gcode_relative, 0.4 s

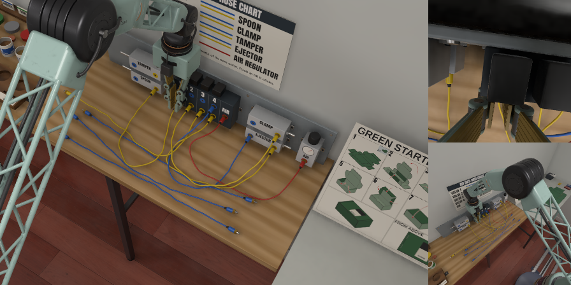R 901 -13 910, -6 0 -100, -9 -100 0, 11. Base. Camera 33 -484 2098, 54 20 -82, 42 -91 5

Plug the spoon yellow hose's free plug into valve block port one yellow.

G91 G1 X-10.8 Y2.4 Z0.4 A0.0 B0.0 C0.0 S0.2
